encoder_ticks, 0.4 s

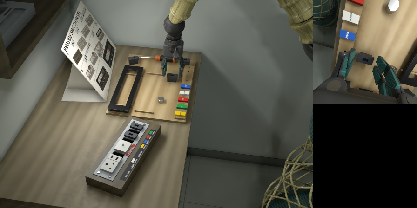R joints 145 22 -41 118 23 -24 55, 471 -632 847, 0 0 -100, 86 -52 0, 58. Torso joints 583. Base. Camera 1052 649 1868, -28 -70 -65, -93 36 0
3699,2293,1579,3396,2307,1778,2676,58,583,0,0,2048

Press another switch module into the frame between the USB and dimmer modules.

3689,2302,1587,3395,2310,1791,2674,58,583,0,0,2048
